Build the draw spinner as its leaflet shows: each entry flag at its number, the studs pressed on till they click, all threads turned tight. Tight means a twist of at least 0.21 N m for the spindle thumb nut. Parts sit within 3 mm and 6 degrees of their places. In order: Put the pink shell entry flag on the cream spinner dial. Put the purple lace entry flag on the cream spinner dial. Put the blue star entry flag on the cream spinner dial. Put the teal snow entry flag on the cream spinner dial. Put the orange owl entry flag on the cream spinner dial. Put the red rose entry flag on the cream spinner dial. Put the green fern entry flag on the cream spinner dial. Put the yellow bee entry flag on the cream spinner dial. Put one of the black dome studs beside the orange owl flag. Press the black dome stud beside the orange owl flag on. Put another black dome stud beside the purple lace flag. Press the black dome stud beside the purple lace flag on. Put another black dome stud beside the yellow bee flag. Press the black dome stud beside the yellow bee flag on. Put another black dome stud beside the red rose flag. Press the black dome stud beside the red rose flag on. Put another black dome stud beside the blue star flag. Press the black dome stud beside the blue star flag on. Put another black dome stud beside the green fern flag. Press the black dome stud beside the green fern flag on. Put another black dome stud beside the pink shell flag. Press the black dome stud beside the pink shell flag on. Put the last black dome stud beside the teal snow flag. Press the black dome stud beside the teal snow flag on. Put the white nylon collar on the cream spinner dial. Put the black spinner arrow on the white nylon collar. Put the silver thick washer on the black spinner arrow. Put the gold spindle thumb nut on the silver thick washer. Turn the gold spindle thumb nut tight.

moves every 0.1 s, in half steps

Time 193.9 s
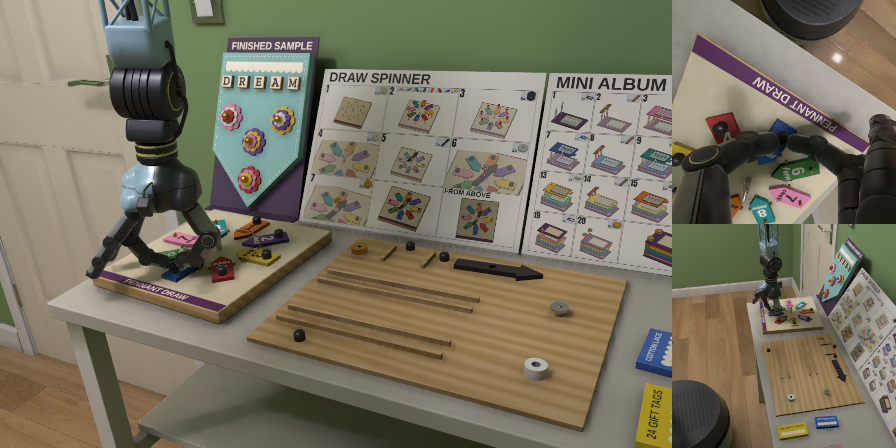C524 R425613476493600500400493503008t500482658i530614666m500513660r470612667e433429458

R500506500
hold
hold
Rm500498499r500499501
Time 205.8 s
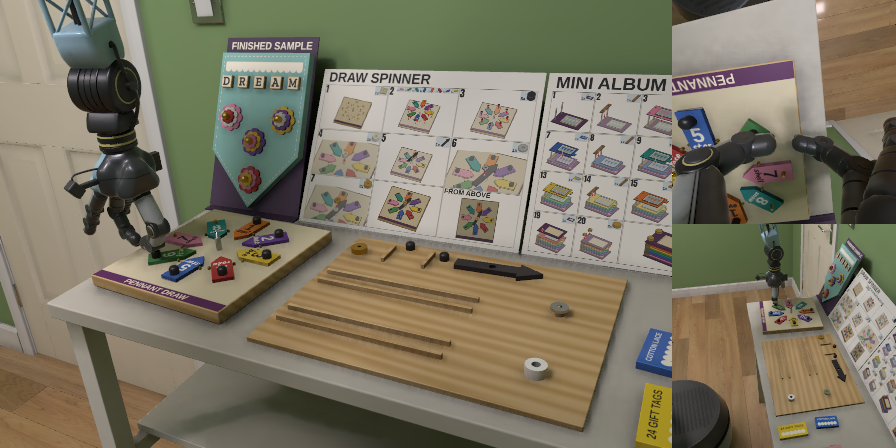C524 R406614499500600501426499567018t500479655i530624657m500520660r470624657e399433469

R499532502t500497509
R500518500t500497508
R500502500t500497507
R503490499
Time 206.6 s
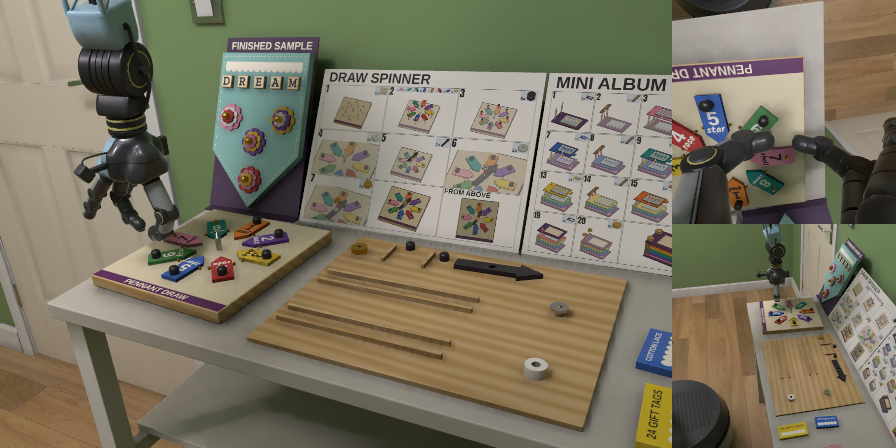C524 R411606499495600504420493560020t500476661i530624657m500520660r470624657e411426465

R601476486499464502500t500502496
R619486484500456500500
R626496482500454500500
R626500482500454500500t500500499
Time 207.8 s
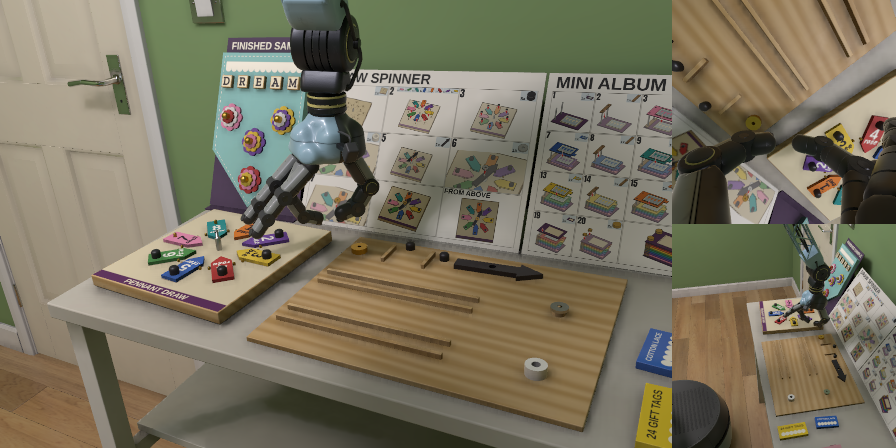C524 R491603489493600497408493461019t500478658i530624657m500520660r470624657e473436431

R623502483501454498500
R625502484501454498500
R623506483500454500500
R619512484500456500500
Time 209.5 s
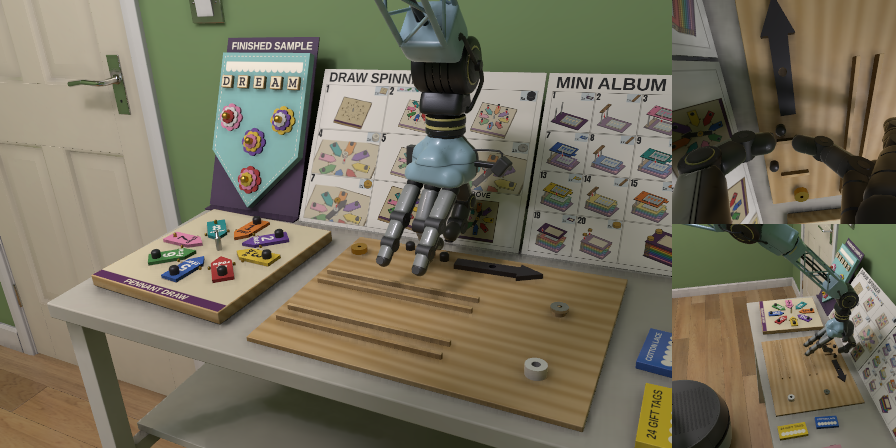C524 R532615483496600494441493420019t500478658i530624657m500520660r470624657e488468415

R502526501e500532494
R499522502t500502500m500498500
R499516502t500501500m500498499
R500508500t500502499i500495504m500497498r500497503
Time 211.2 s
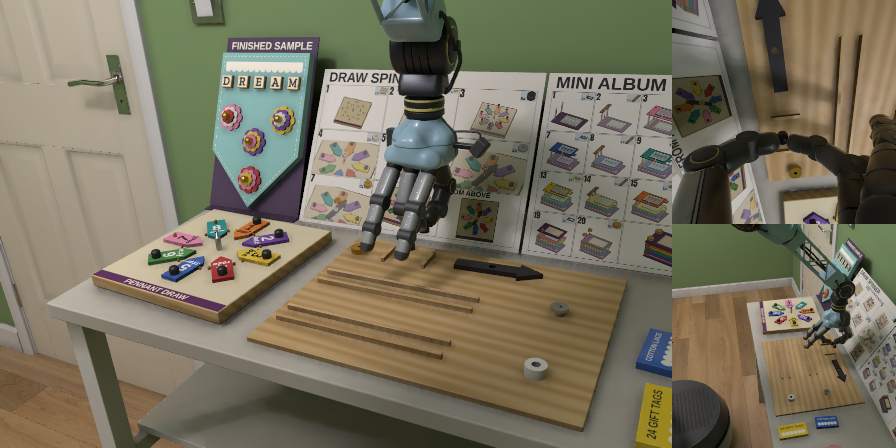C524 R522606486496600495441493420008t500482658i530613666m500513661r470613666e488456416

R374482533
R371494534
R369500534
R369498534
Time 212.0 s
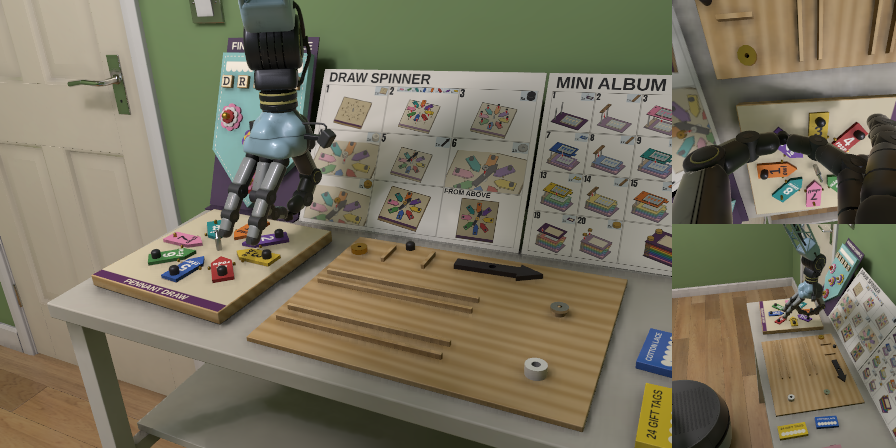C524 R466604500496600494441493420008t500482658i530611667m500513661r470611667e466438439

R369500534
R371498534
R370500532
R374504533
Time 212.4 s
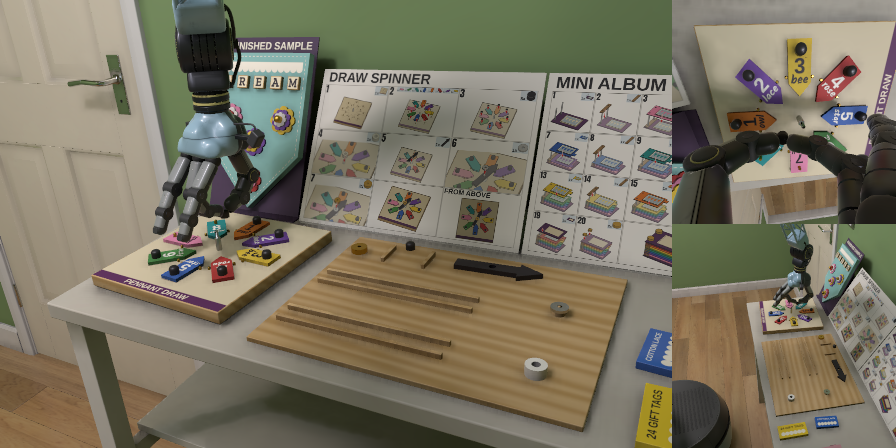C524 R442603506496600494441493420008t500482658i530611667m500513661r470611667e450435450

R386516528
R404524524
R438530516
R470528507
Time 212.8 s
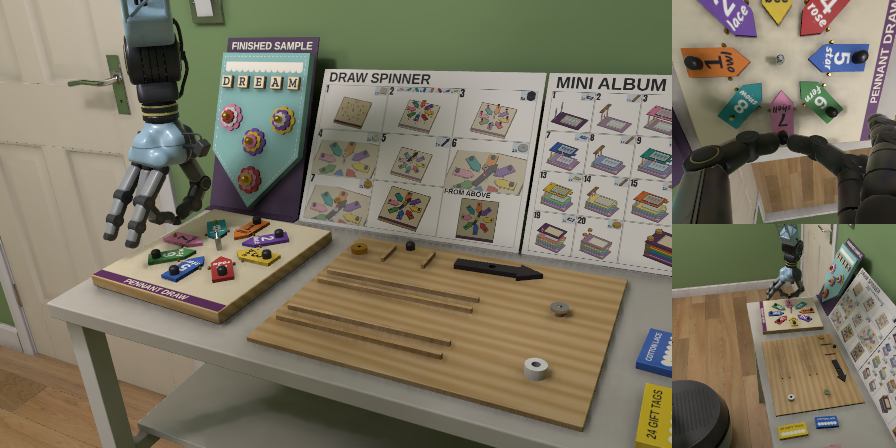C524 R417608512496600494441493420008t500482658i530611667m500513661r470611667e436439459

R493516502
R499504502
R500498500502500501500
R500500500
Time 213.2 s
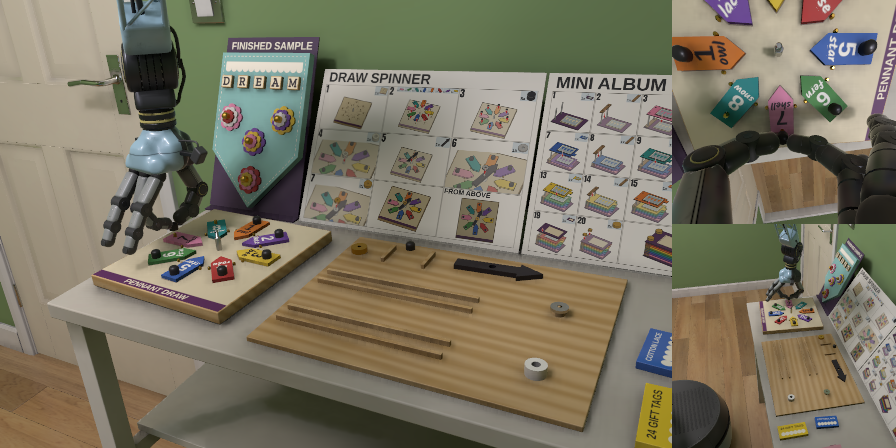C524 R416610512496600494441493420008t500482658i530611667m500513661r470611667e436441459

hold
hold
hold
R502500501
hold
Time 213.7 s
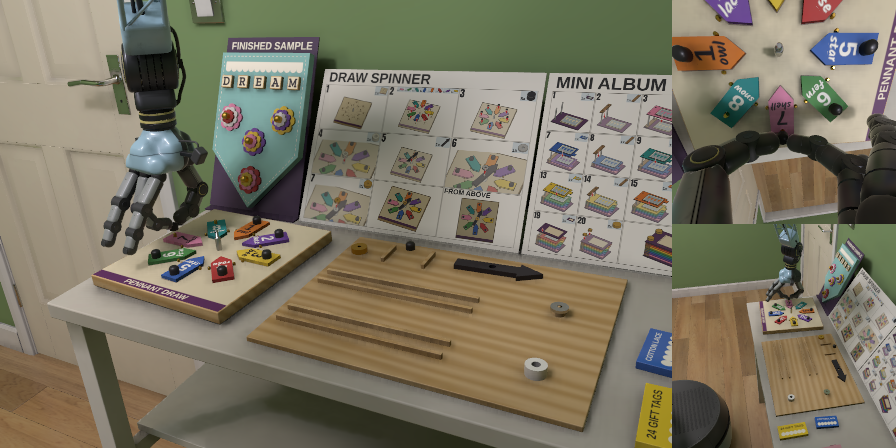C524 R417610512496600494441493420008t500482658i530611667m500513661r470611667e436441459

R502504501
R500508500
R500510500
R500510500
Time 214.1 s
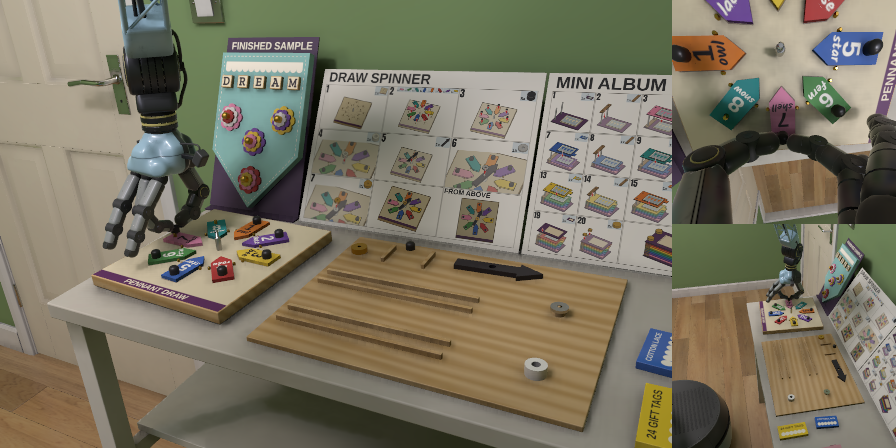C524 R417612512496600494441493420008t500482658i530611667m500513661r470611667e436443460

R500508500
R501506498
hold
hold
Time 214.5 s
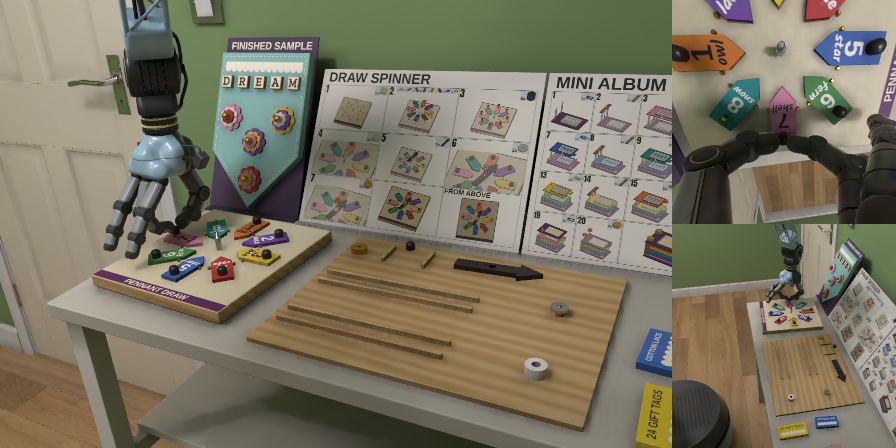C524 R417612513496600495441493420007t500482658i530611667m500513660r470611667e436443460

R501500498
R501492498
R500488500
R500484500
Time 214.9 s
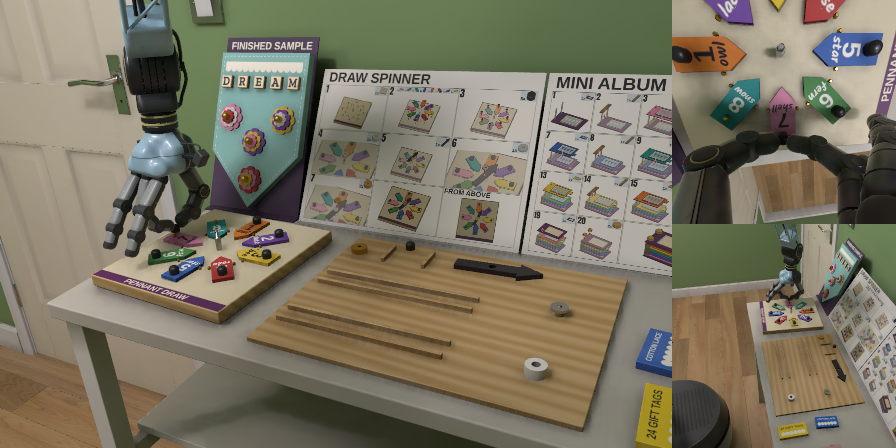C524 R417611512496600494441493420007t500482658i530611667m500513660r470611667e436442459

hold
R500496500
hold
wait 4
R501502498
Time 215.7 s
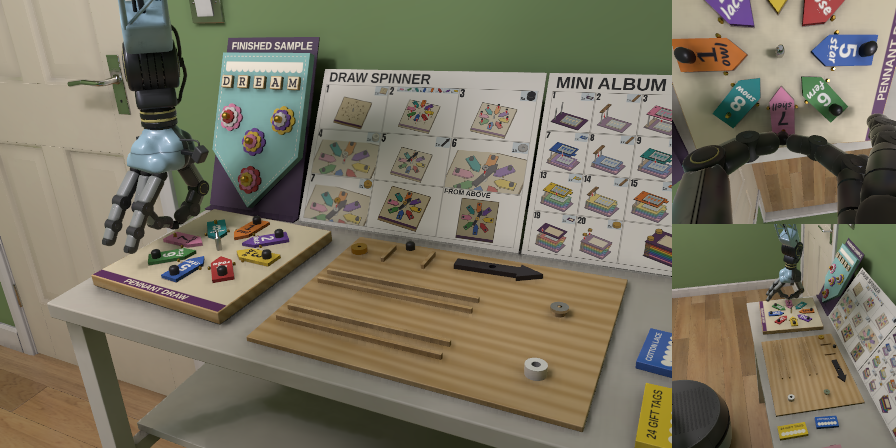C524 R417610512496600494441493420007t500482658i530611667m500513660r470611667e436441459

R499504497
R499506497
R500508500
R500510500
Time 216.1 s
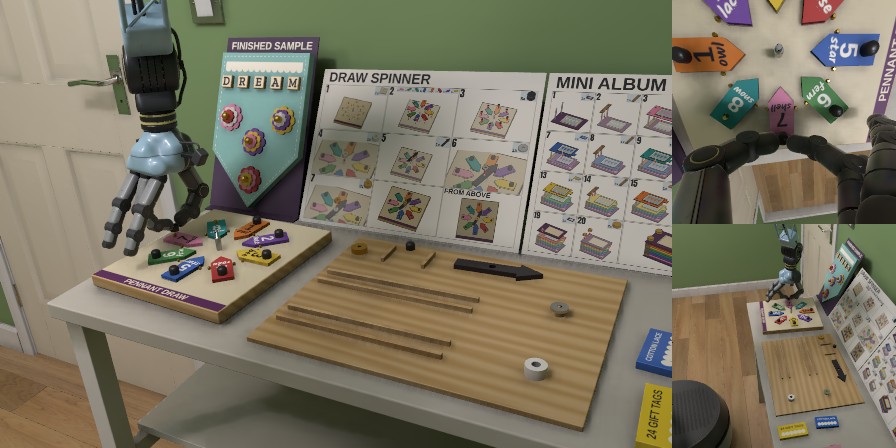C524 R417611512496600494441493420007t500482658i530611667m500513660r470611667e436442459

R501508498
R501506498
R500506500
hold
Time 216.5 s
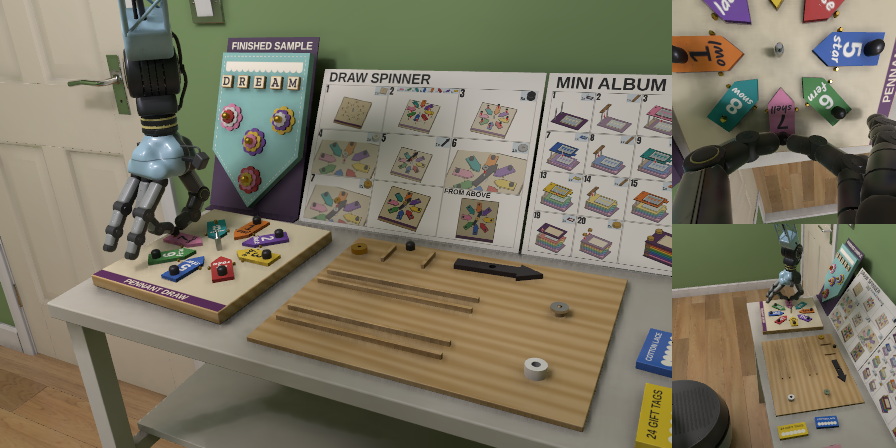C524 R417613512496600494441493420007t500482658i530611667m500513660r470611667e436443460

hold
hold
Rm500498499
R500498500t500501500m500499500
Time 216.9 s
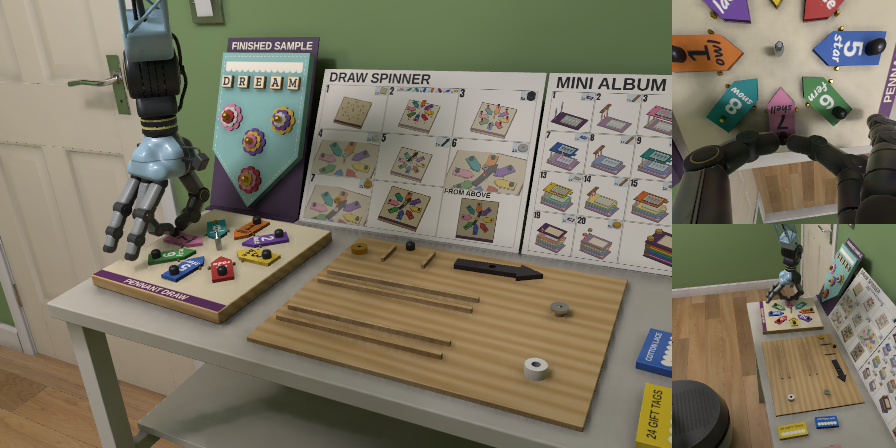C524 R417613512496600494441493420007t500482658i530611667m500513660r470611667e436443460

R500490500t500499500m500501500
R499484496
R487486483t500498500m500501500
R472494468t500497500i500503498m500503500r500503498
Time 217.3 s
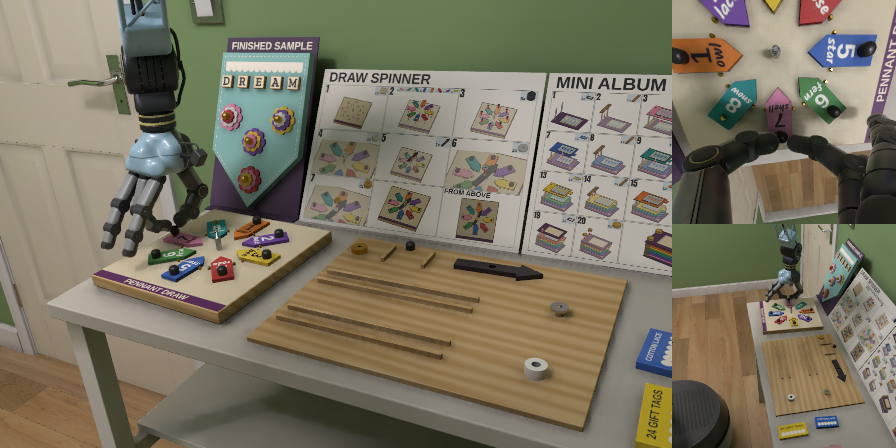C524 R416611510496600494441493420009t500482659i530611667m500514660r470611667e435440459

R465500464t500495500i500508494m500506500r500508494
R471506467t500497500i500510492r500510492
R483512482i500509493r500509493
R496518492t500500499i500506495r500506495
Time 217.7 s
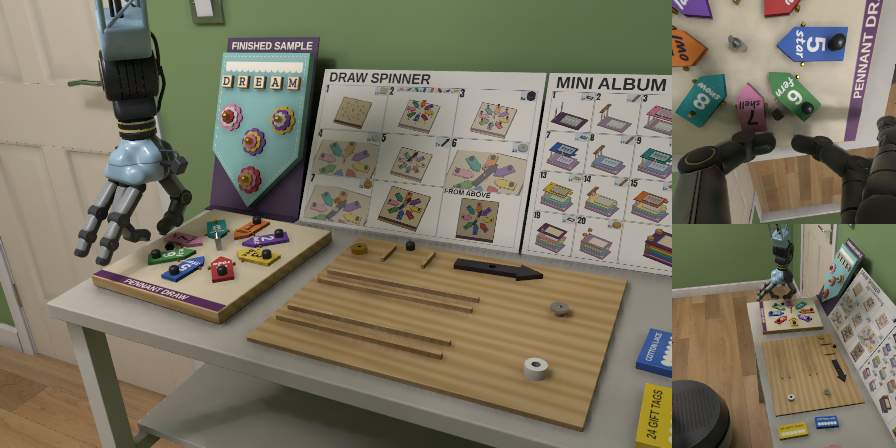C524 R410611504496600495441493420018t500478659i530619661m500519660r470619661e431438461

R503522499
R502526501i500502498
R498526499r500501499
R497530497t500498502
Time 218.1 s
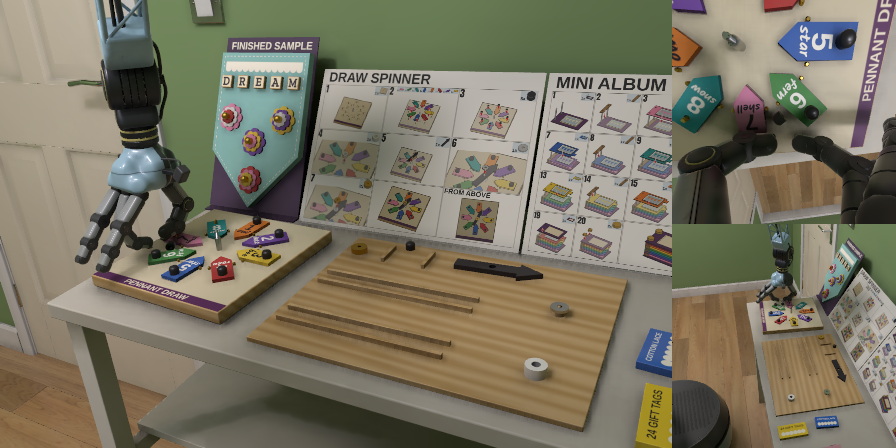C524 R410615504497600496440495420016t500480655i530624657m500520661r470624657e430441462

R497532497
R496534494t500496505
Rt500494507
Rt500493508
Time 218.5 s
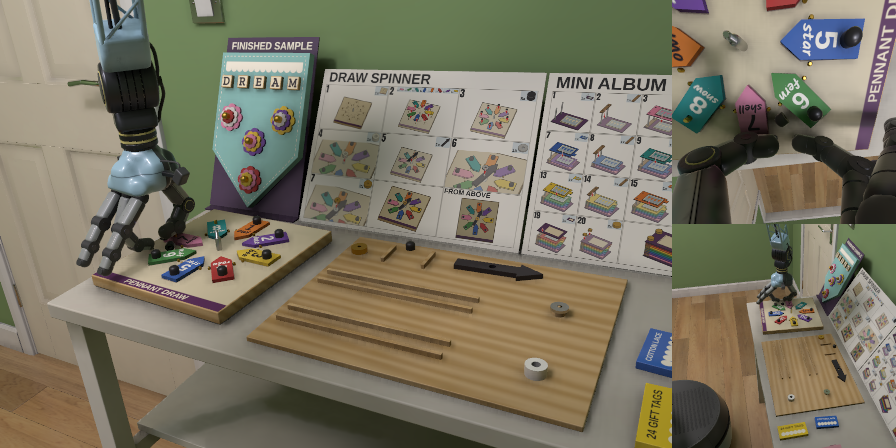C524 R411616505498600498440497420015t500482653i530625657m500520661r470624657e427440463

R494532494492498506500t500492509
Rt500491510
Rt500490510
R494532494t500490510
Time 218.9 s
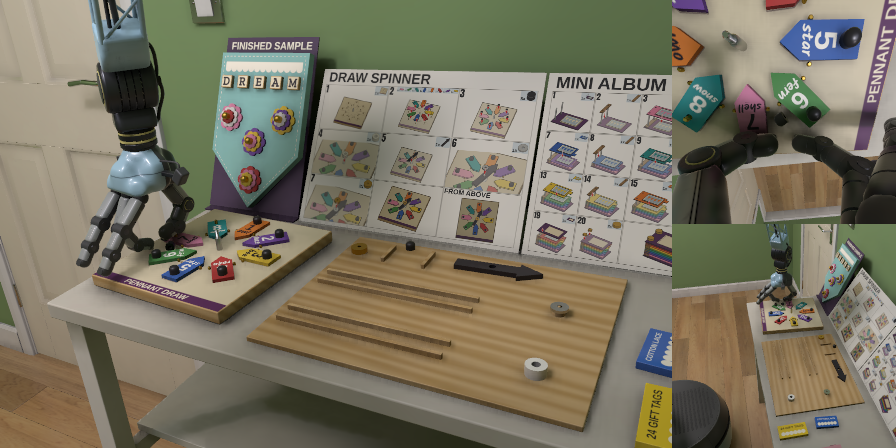C524 R411615505498600499440498420016t500481655i530625657m500520661r470624657e427440463

R496524494t500490510
R496512494t500489509
R495498496t500490508
R497484497t500493506m500499500
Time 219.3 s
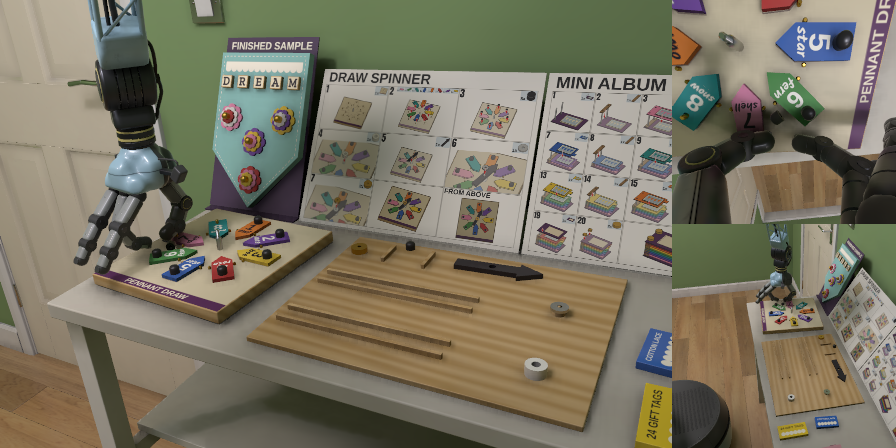C524 R410614504498600497441496420021t500475662i530625657m500520661r470624657e428439462

R500474500t500492503m500503500
R502472501t500498497
R499470508t500503494
R502464520t500505494
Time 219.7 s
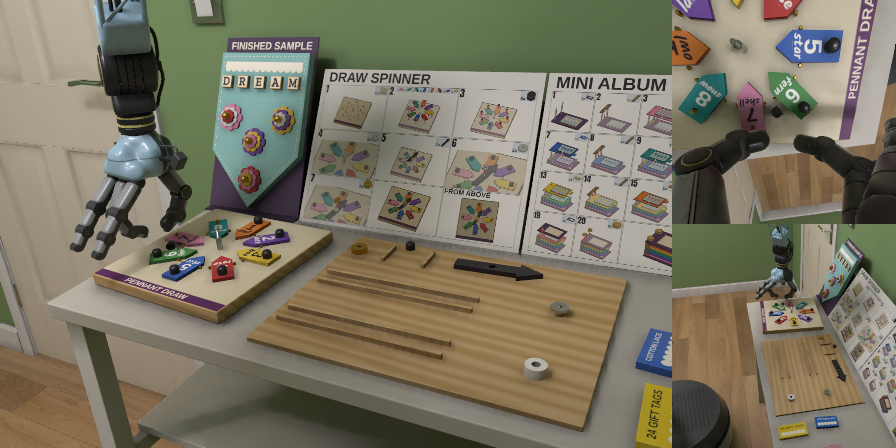C524 R410608505496600495441494420028t500471662i530625657m500522661r470624657e431435460

R505466537
R507482551
R505496550
R503500537
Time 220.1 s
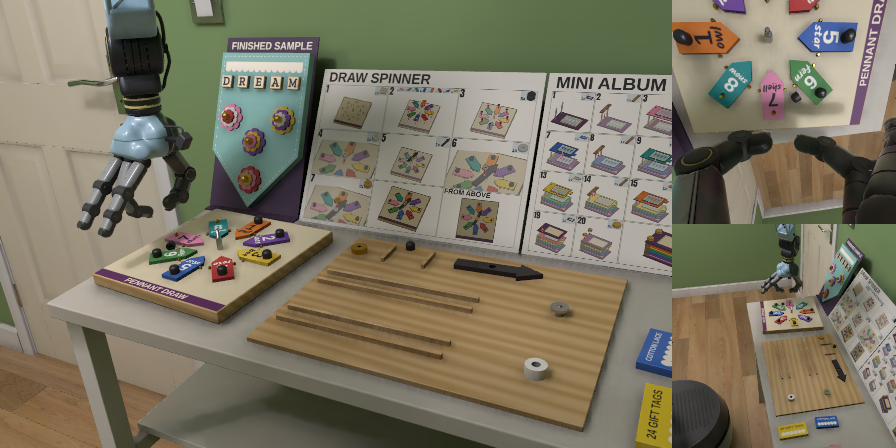C524 R411604514496600494441493420025t500474658i530625657m500523661r470624657e434436460

R503500518t500501500
hold
hold
hold
hold
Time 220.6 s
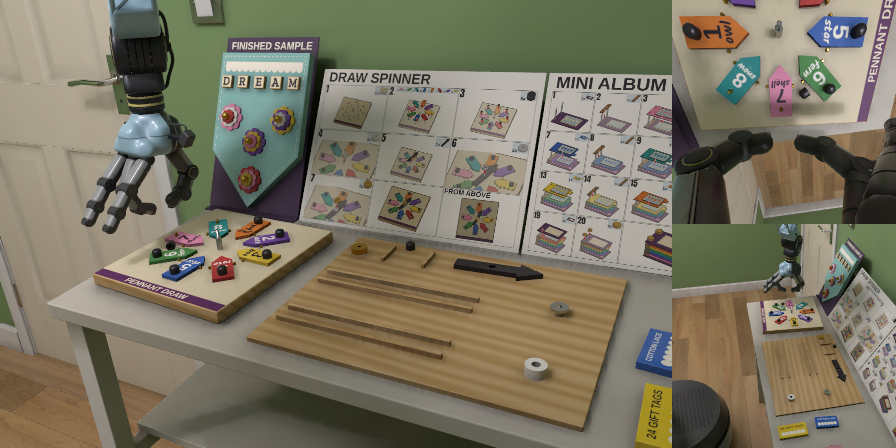C524 R411604516496600494441493420025t500474658i530625657m500523661r470624657e434437460

R500500500
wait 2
R500498500
R500486500t500498500m500503500
R502468501500504500500
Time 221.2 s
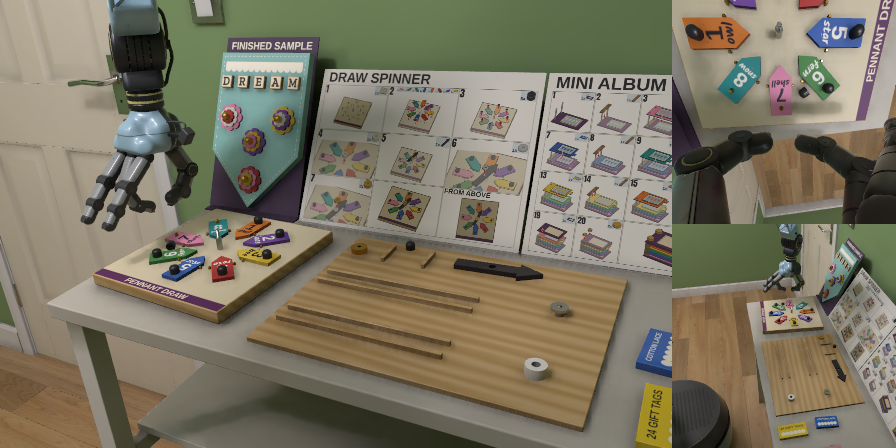C524 R411602516496600495441493420027t500474658i530625657m500524661r470624657e434436460

R505444504500522500500
R509428505500542500500
R514442509500564500500
R517470514499580502500
